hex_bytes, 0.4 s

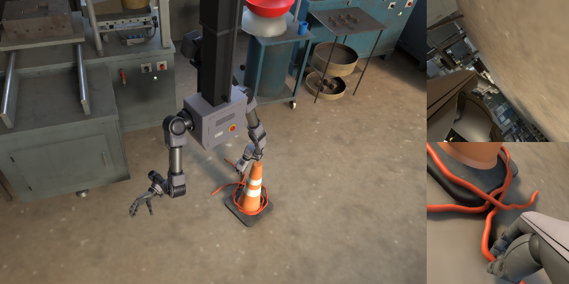R 306 1978 1570, 10 97 23, -64 24 -73, 8, tips 15 34 125, 21 60 128, 5 55 125, -11 49 121, -29 52 110. L -355 1745 1042, 4 15 -99, 98 -19 1, 96, tips 15 12 123, 26 -105 124, 5 -106 125, -16 -106 122, -40 -102 103. Base. Camera 2003, 3 72 69, 100 -4 0

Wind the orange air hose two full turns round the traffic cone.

80080080080080080096A7ED6D482381691E7F58008BA8007ED8E780B7DF8B37ED800800800800800800000800800800800800800800800800800800800800800800800800800
